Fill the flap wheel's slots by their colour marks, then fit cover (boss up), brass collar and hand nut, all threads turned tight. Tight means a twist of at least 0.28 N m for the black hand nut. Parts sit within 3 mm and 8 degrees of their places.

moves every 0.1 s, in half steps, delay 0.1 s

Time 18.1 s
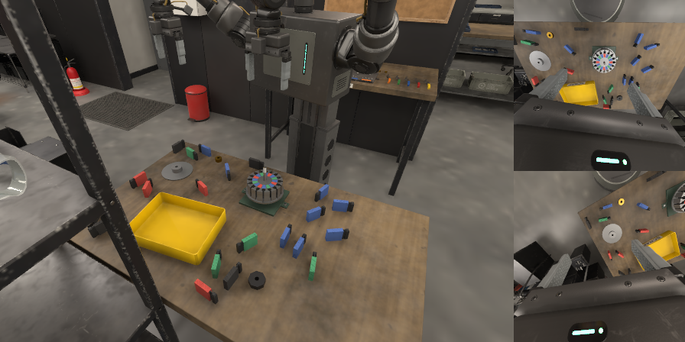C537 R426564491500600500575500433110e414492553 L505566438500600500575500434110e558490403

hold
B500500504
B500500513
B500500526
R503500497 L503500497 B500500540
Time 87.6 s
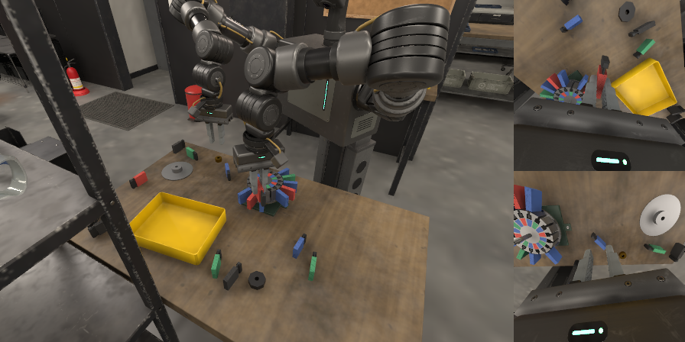C537 R462619446501600500405501531025e445524501 L501614381499600499403499474011e553526353

R403558494499512502500 L550544591501538498500e470508512
R403560494499512502500 L539558592503538497500
R401560492499510502500 L530562593501538498500
R401556492499510502500 L524556598501536498500
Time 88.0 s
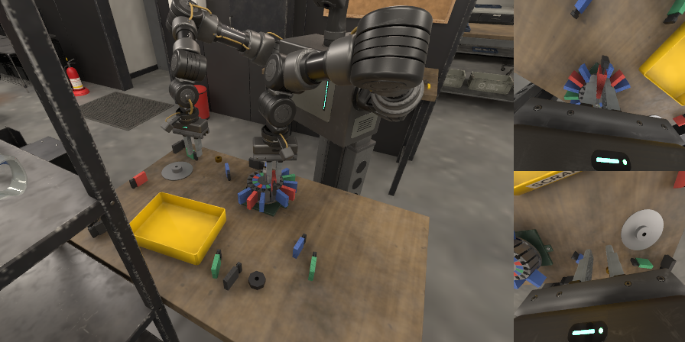C537 R443631445501600500408501539025e440534502 L510622399500600499400500500011e548526356

R400554494500512503500 L519546605503538500500
R398546496500512503500 L512534610501538498500
R396542496499512502500 L510526613500538500500e409506591
R394534497499512502500e492556478 L506518607500536500500e420500597
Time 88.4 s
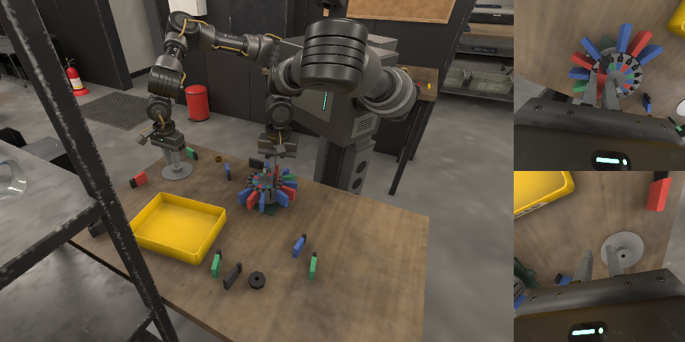C537 R422641444501600500411500546025e436544499 L514631420500600500404500526011e530531367

R392528501499512502500e495564471 L506512602502532501500
R396518501499510502500e503558464 L505506581503526500500
R403508502500510500500e513556452 L502504555501518498500
R423500503502508501500e520546447 L502502527500510500500
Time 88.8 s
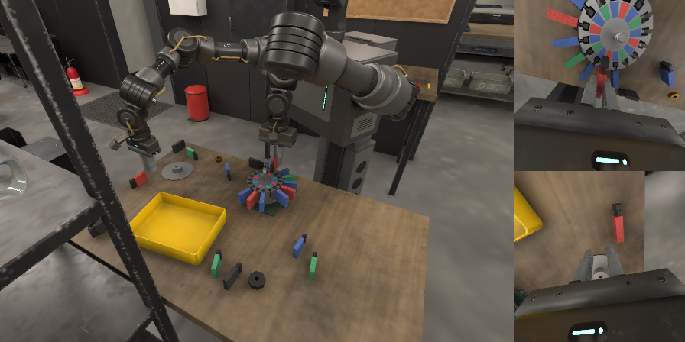C537 R400646445501600500415501552025e436555494 L514634439500600500411500546011e516531386

R447496499500506503500e522536453
R474496497
R491496498 L500498500
hold
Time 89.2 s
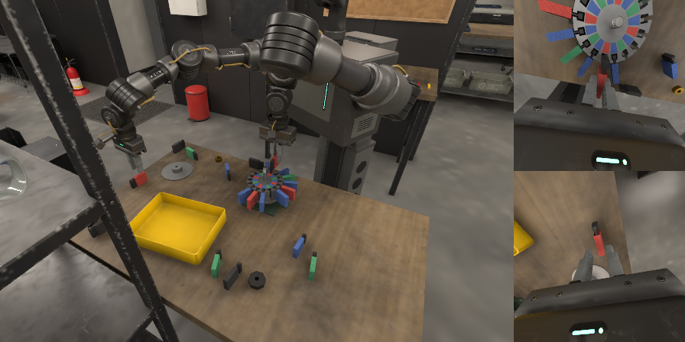C537 R391645445500600500417500556025e439562486 L515634441500600500412500548011e514531390

hold
hold
R500516500500498500500 L500506500
R502532501 L500512500
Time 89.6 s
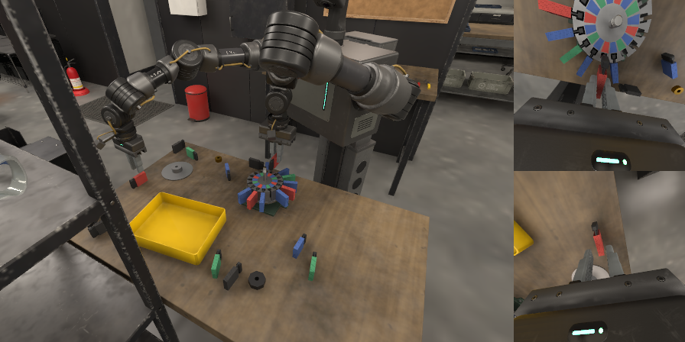C537 R391645445500600500417500555025e439562485 L514634441500600500412500548011e514531390

R500544503 L500518500
R499544502 L498522499
R500538500 L500530500
R501526498500500500475 L500538500
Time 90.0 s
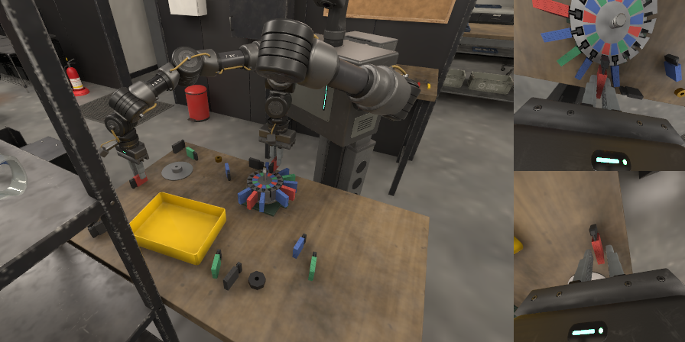C537 R391654445500600500416500555025e439567485 L514638441500600500412500548011e512534390

R500514500 L502538501
L502532501
L502522501
L502514501500500500510
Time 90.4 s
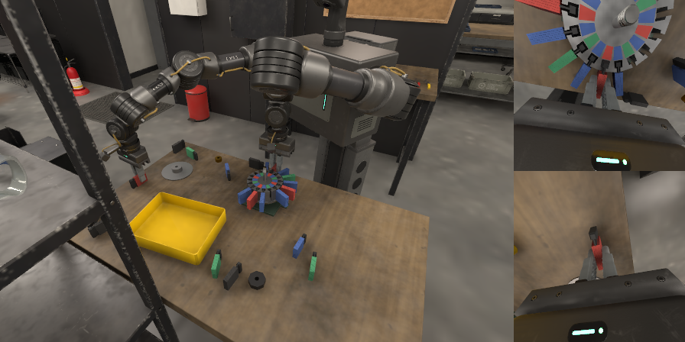C537 R391656445500600500416500555011e439570485 L514645441500600500412500548011e509541391

L500506500500500500508
L500502500
R500500500 L500500500
R500496500
R500480500
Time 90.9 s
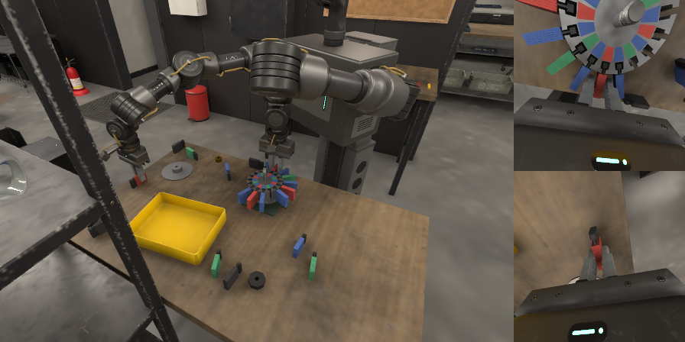C537 R391656445500600500416500555011e439570485 L514646441500600500412500548019e508543391

R500458500500498500500 L500494500
R504430501500494500500 L502478501
R510410500500488500500 L501456498
R520400498500476500500 L496430489500498500500
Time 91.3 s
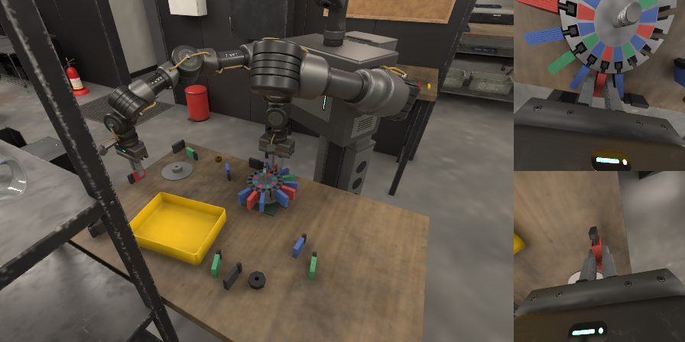C537 R391649445500600500415500553011e439565486 L514645441500600500412500548019e509542391

R530406498500466500500 L489412476500494500506e557422461
R545418495501460498500 L478414451500490500500e571428444
R560432492501460498500 L467430430500490500500e575450429
R576450489501460498500 L456456408501488498500e570478423
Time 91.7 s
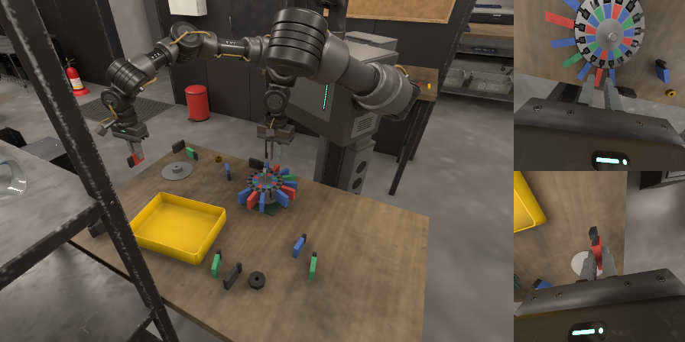C537 R396630445500600500406500535011e439548491 L512629436500600500411500545021e519528384

R585466486500460500500 L452478397501488498500
R591482489500460500500 L451492394500488500500
R594492488498460499500 L450498393499490502500
R596498489500460497500 L449500395499490502500
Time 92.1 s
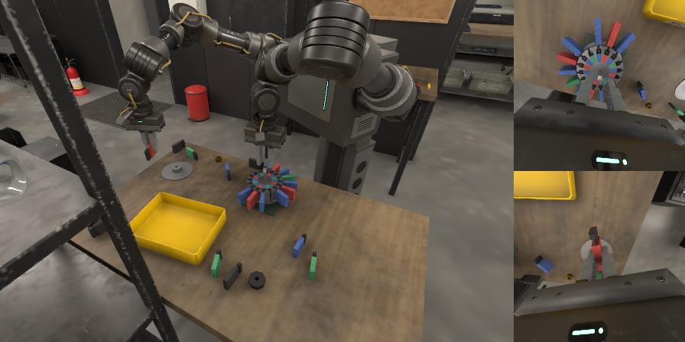C537 R413623442499600500400499507011e440537497 L503623417500600501407500538025e531526369

R594500488501460498500 L450500396499490502500
R595500487501460498500 L450500396499488502500e524510473
R595500487500460500500 L451502394497488500500e515508481
R596500489500460500500 L449500395497488500500e507510488
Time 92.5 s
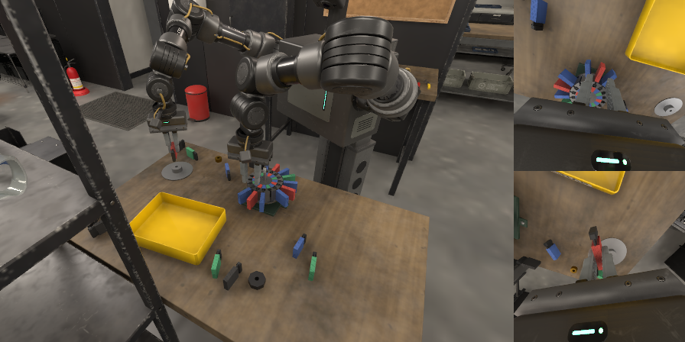C537 R432622440500600500402500479011e441533499 L493623396500600501405500531025e538530360

R596500489500458497500 L449502395499488502500e500514490
R594500488500460497500 L449510398499490502500e495518493
R594500485501460498500 L450522399499490502500e481528498
R594502488500460500500 L452542403498490499500e470540502
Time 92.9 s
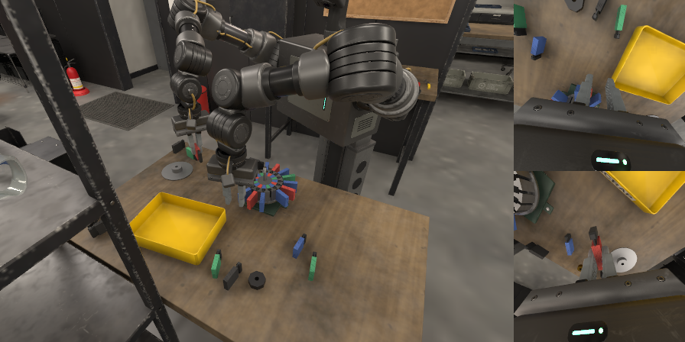C537 R451622437500600500412500452011e444530495 L483623375500600501403500523025e539532358

R594506488500460500500 L456558411497488500500e465550502
R594512488500460500500 L462574429499488502500e467568497
R590520487501460498500 L471580446499490502500e469578493
R581532488501462498500 L480570464499492502500
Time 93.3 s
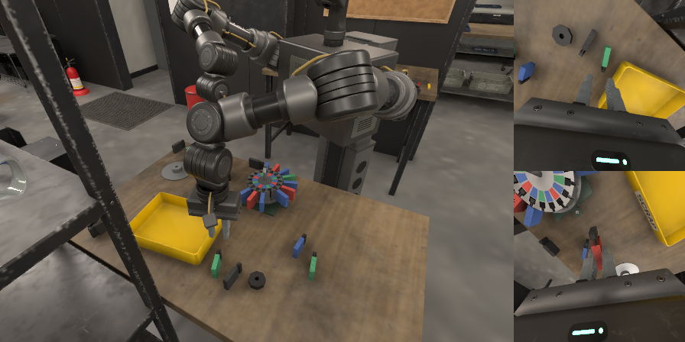C537 R470624435499600500429500430011e450528488 L474634357500600501401500515025e533542358

R572542491501466498500 L488554480
R549542496498472499500 L493530492
R528534500498480499500
R512520502
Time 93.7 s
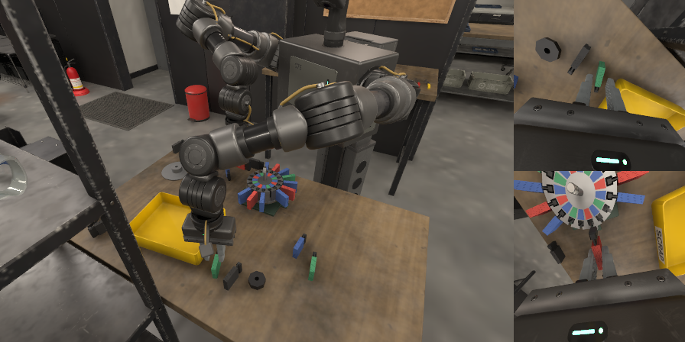C537 R484631433500600501448500415011e455532479 L472645351500600501401500512025e529552357

R503508500500496500500
hold
hold
hold
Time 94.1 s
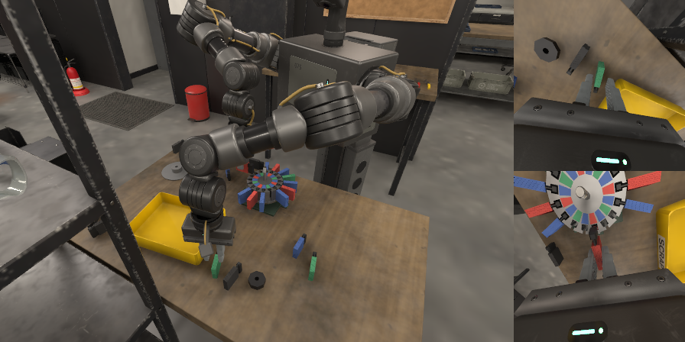C537 R486634433500600500452500412011e455534477 L471645352500600500401500512025e529552357

R500506500 L499516504500498500500
R500514500 L499532507
R500520500 L499544504
R500524500 L500546500
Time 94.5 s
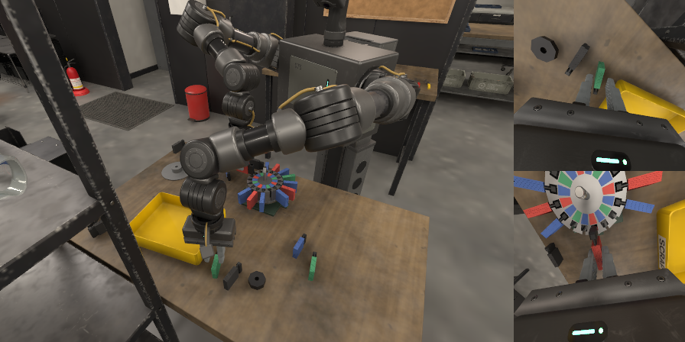C537 R486635433500600500452500412011e455535477 L471648352500600500401500511025e529554357

R500532500 L500538500
R500536500 L502526501500500500475
R500536500 L500512500
R500532500 L500506500
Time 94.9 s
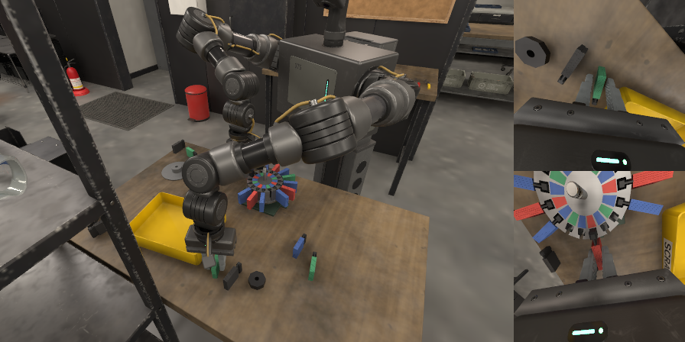C537 R486641433500600500452501412011e454539475 L471655352500600500401500511025e528559357

R500522500
R500514500500500500510
R500506500500500500508
hold
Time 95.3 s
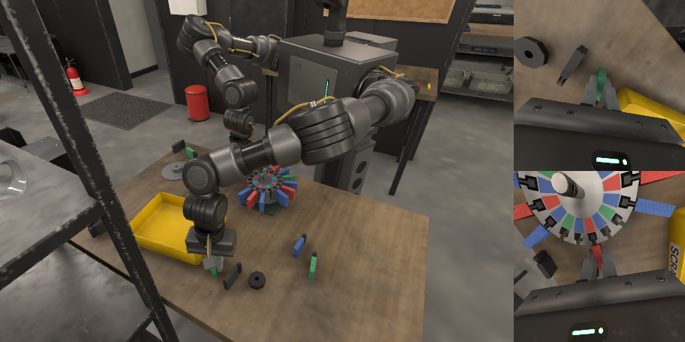C537 R486646433500600500452500412015e454543473 L471656352500600500401500511011e528560357

hold
L500498500
L500482500
R500494500 L502460501
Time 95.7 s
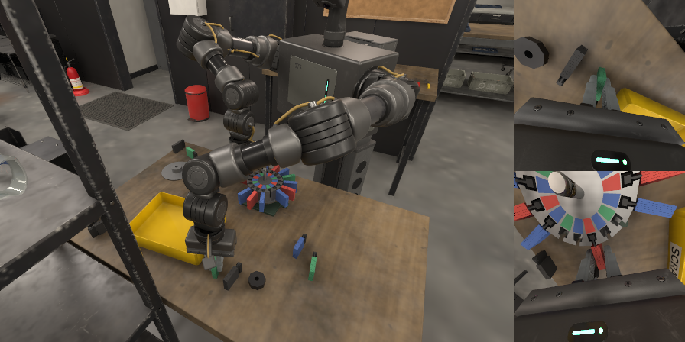C537 R486646432500600500452500412019e454543473 L471656352500600500401500511011e528560357

R502478501 L506430505500498500500
R500460503499502502500 L513410513500494500500
R497446507499512502500 L527400524500490500500
R490442515500522500506 L541404535501486498500e542430490
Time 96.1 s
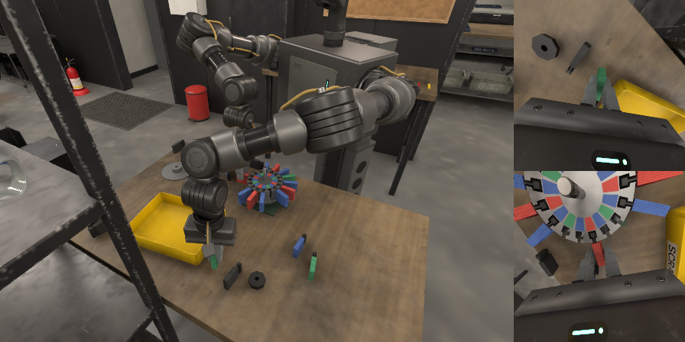C537 R486643433500600500452500412019e454540474 L472644353499600500400499509011e531552356

R483458527500532500500 L552416550501484498500
R476480537500538500500 L561434562501482498500
R474510538500540500500 L566464574500482497500
R474528536501540498500e473518524 L566496584501482498500
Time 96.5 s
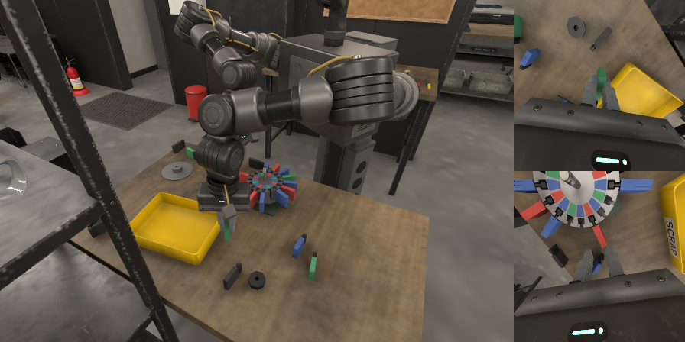C537 R483634437500600500435500424025e451535481 L482627362499600500400499499011e540540353

R476536537501540498500 L561528587501484498500
R473534537500540500500 L556546586501482498500e498520493
R472528542500540500500 L555546588501482498500e487520500
R469522545500540500500 L557534592500482500500e483514505
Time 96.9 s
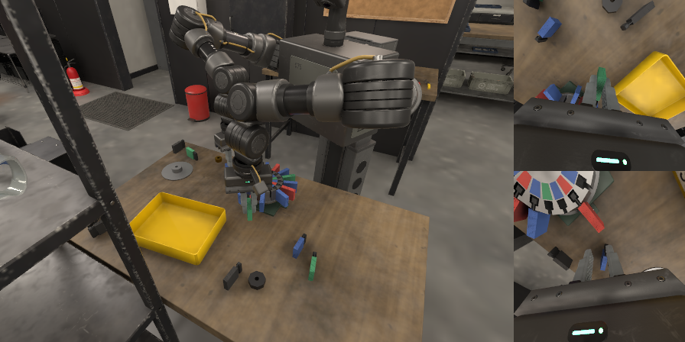C537 R478640445500600500417500444025e445539487 L494630379500600500401500487011e544541350

R472516544500538500500 L560516589500484500500e483504509
R475514541499534502500 L559504583501486498500e480496515
R481510533502528501500 L548496564503488500500e485490516
R487506523502520501500 L533494545503492500500
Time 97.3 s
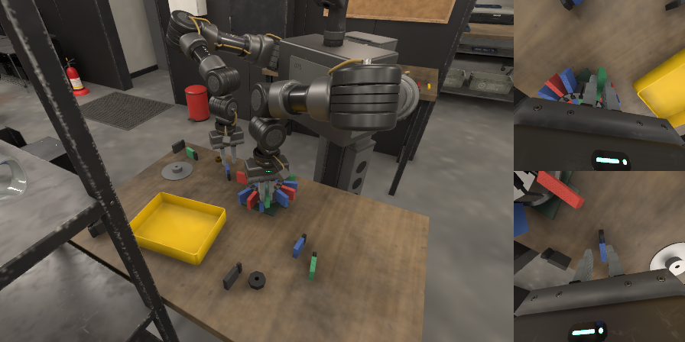C537 R472644453500600500405500468025e439542494 L506635396500600499403499475011e541542352

R491502511500510500500 L518496522501496498500
R497502503
hold
L500498500
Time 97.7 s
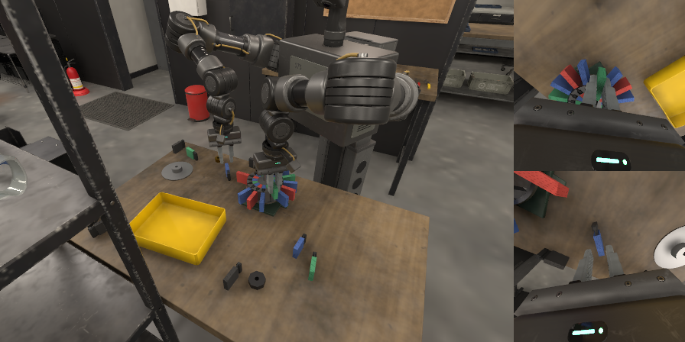C537 R470645456500600500403500477025e437543497 L510634402500600500404500472011e539540354

hold
R500508500 L500502500
R499522502 L499510502
R497538503500498500500 L499516502
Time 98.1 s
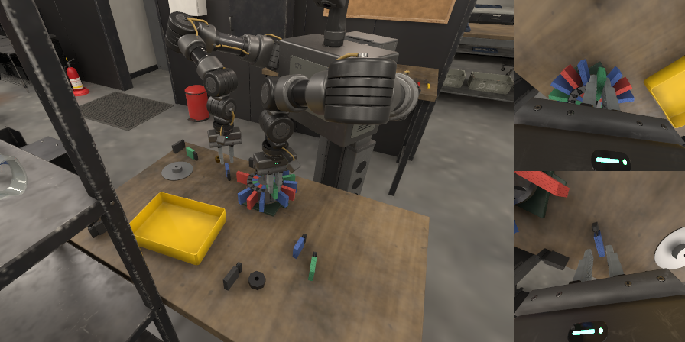C537 R470646456500600500403500477025e437544497 L510634402500600500404500472011e539541354

R499544502 L500522500
R500542500 L500528500
R500532500 L500534500
R500520500500500500475 L500538500
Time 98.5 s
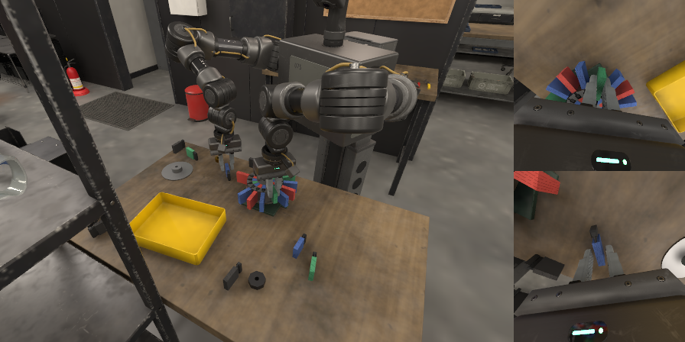C537 R470654457500600500403500476025e436551495 L510639402500600500404500472011e537544354

L500534500
L500526500
R502500501 L500518500
L500510500499500502510
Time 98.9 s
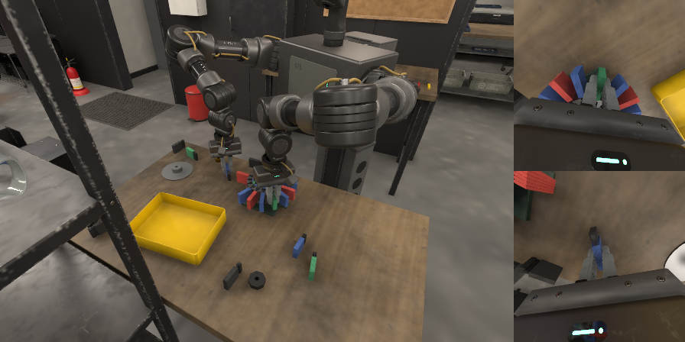C537 R470656457500600500403500476011e436553495 L510645402500600500404500472011e535550353

L500504500500500500508
hold
hold
hold
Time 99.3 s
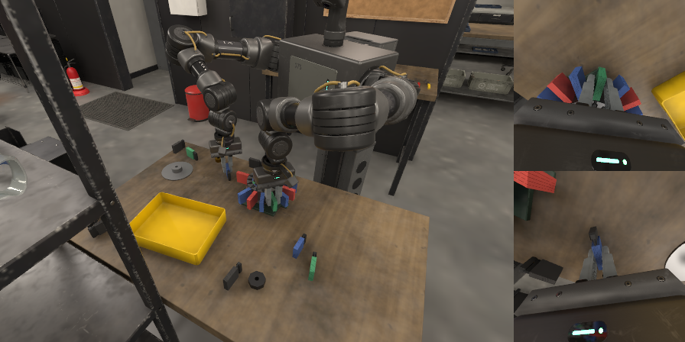C537 R470656457500600500403500476011e436553495 L510646402500600500404500472019e535551353

hold
R500492500
R500474500 L500498500
R500448500500498500500 L500488500
R503426500500496500500e513434516 L502470501
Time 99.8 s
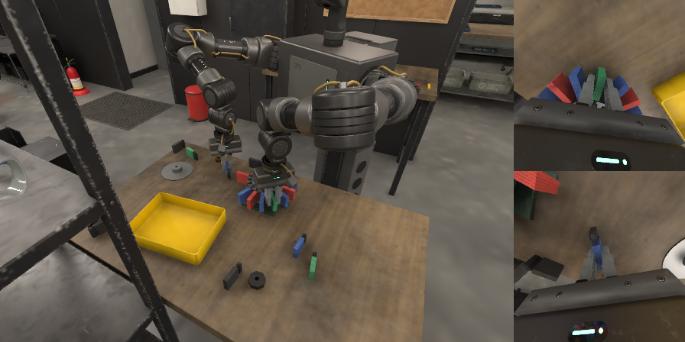C537 R470653457500600500403500476011e436551495 L510646402500600500404500472019e535551353

R512410492500488500500 L504444498499502502500
R523404480500476500500 L506420492499510502500
R542416467502466501500 L513406474500516500506
R563446450502464501500 L522408453501520498500e582428481
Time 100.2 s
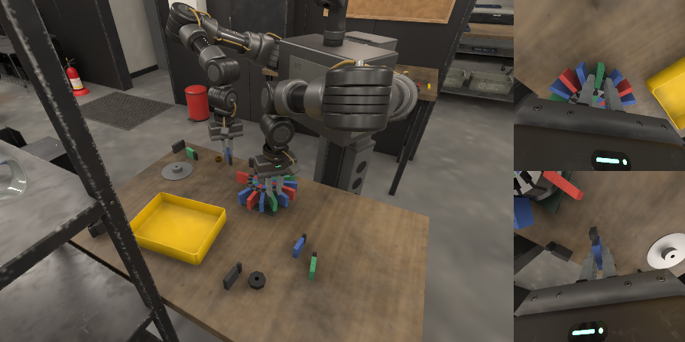C537 R473635454500600499406500465011e440537498 L511634401499600499403499476019e539543353

R574476439500464500500 L531426430501522498500e599430479
R574496436501466498500 L539450413500524500500e608454471
R561510449501472498500 L542474406500524500500e604488463
R543520465498480499500 L544492400500524500500e599516459
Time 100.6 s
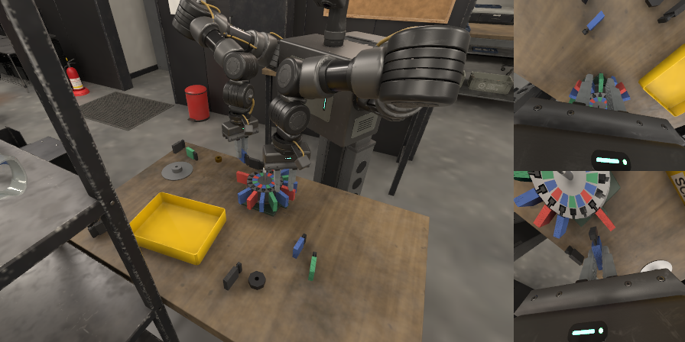C537 R487631443500600501418500443011e450531485 L517620386500600500400500491025e557530348

R523520480498488499500 L543508399500524500500e592528461
L543526401498524499500
L541544407498524499500
L536562416498524499500
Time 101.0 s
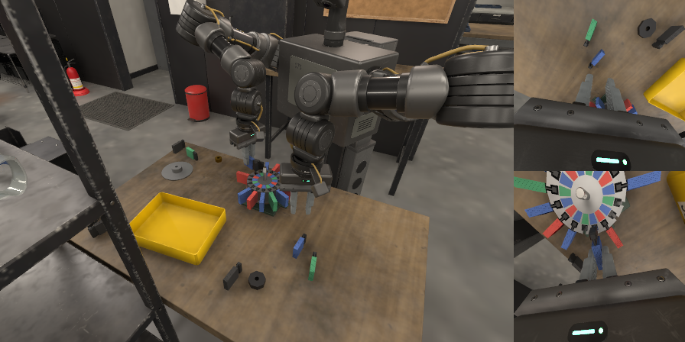C537 R491634439500600500422500437011e454534478 L526623366500600501400500508025e576535340

L531576430497522500500
L524584445499522502500
L517578460499520502500e516546487
L512562476498514499500e506536489
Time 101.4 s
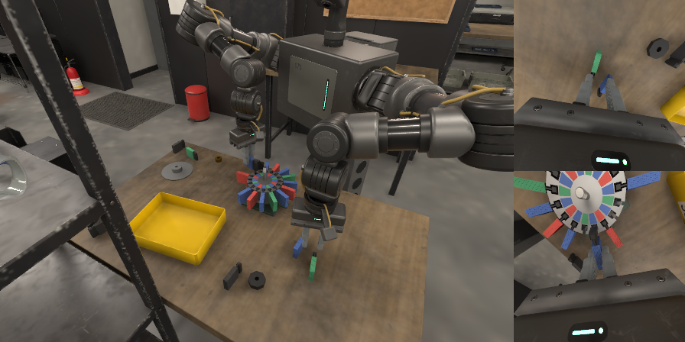C537 R491634439500600500422500437011e454534478 L532638353500600501403500524025e586547335

L507538488498508499500e503526493
hold
hold
R500500500
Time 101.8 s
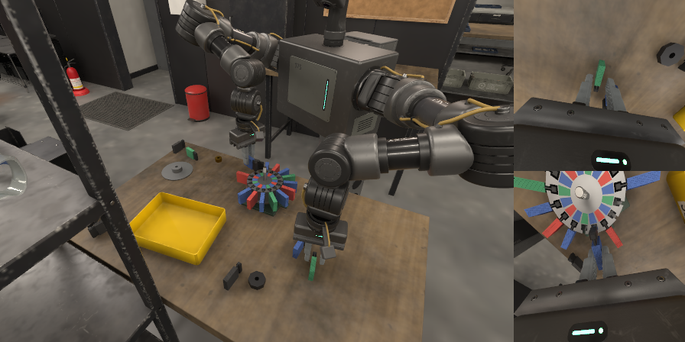C537 R491634439500600500422500437011e454534478 L533645350500600500404500529025e586553334

L499500502
R500502500 L499502502
R500506500 L500516500
R502514501 L500530500
R502520501 L500542500
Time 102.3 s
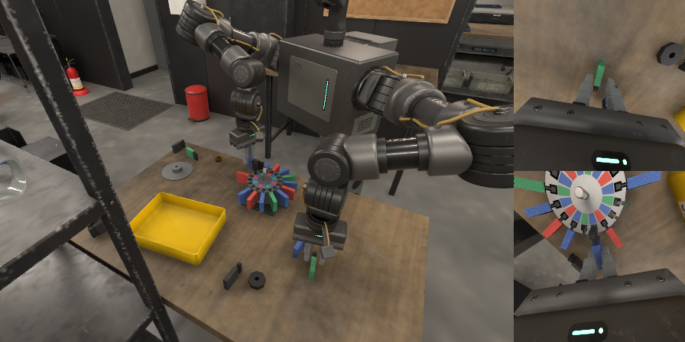C537 R491634439500600500422500437011e454534478 L533646350500600500404500529025e586553334

R500524500 L498544499
R498530499 L500538500
R500536500 L500526500499500502475
R502536501 L500512500
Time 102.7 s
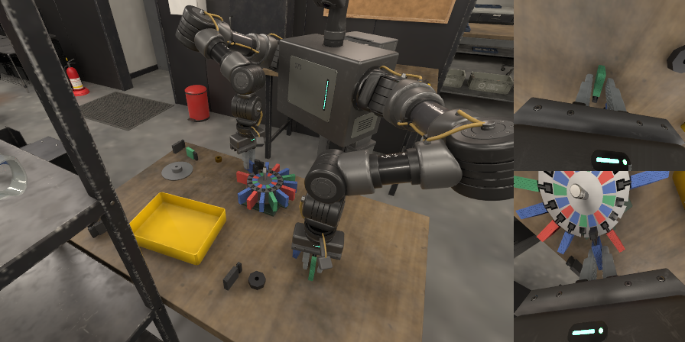C537 R491639439500600500422501437011e453538476 L533654350500600500404500529025e584558333

R502532501 L500504500
R499524502
R500514500499500502510
R500506500499500502508
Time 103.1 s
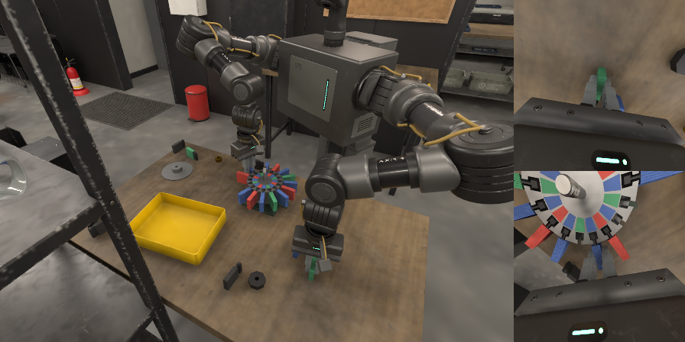C537 R491646439500600500422500437011e453544474 L533656350500600500404500529011e584559333

hold
hold
L500498500
L500482500
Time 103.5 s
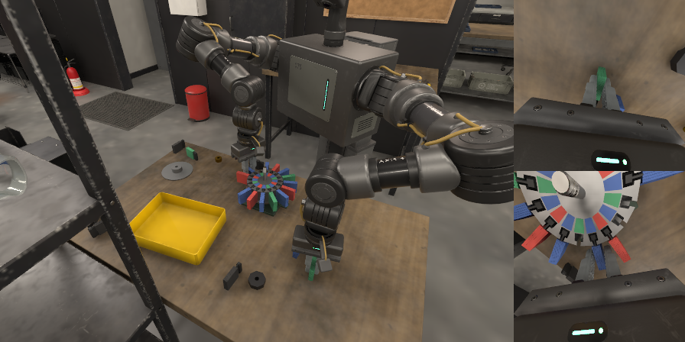C537 R491647439500600500422500437019e453544474 L533656350500600500404500529011e584559333

R500494500 L499458502
R502478501 L495428506500504500500
R499460504 L490408515501512498500e501444511
R491436511500498500500e501444531 L475404534501522498500e482436516
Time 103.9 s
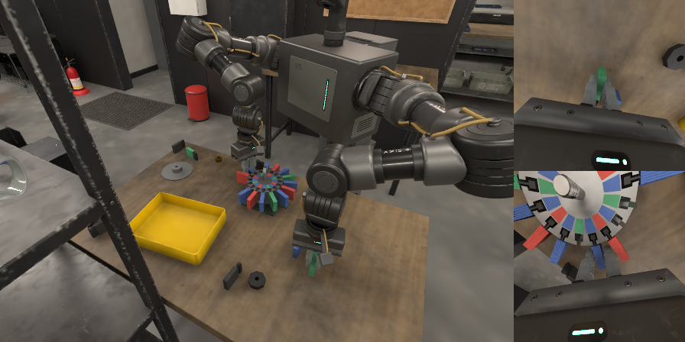C537 R491645439500600500422500437019e453543474 L533649350499600500404500529011e586556333

R482418519500498500506e498430547 L461416556500532500500e458440520
R471408530500496500500e490426567 L446440574500536500500e430450523
R460410540501496498500e483432579 L437464585500536500500e412460527
R449418551501496498500 L431484593501538498500e398470531
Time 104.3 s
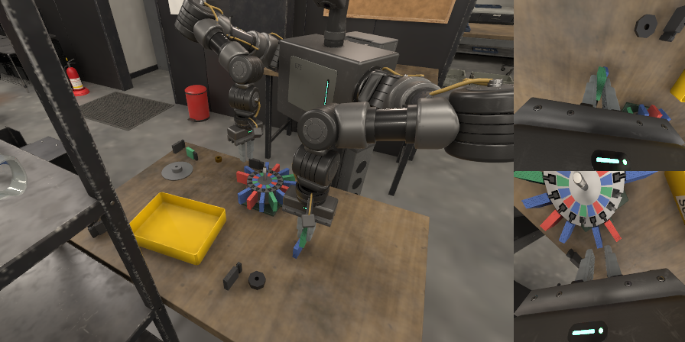C537 R488630442499600500423499436025e452530483 L526632360499600500412500547011e578544337

R441430558500496500500 L429496595501538498500
R432458566500494500500 L429500595500538500500
R425486568 L431500596502536501500
R419518569503496500500 L429500595502536501500
